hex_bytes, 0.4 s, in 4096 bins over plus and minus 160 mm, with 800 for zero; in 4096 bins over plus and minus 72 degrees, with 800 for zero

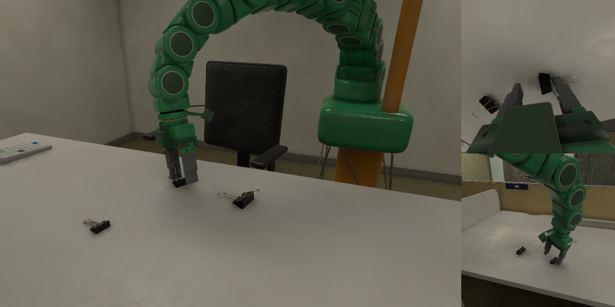R -110 307 631, 14 98 -16, -64 21 74, 63. Camera 1084, 0 37 93, 100 -1 0

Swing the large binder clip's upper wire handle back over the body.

8067EE86E7078077FD549
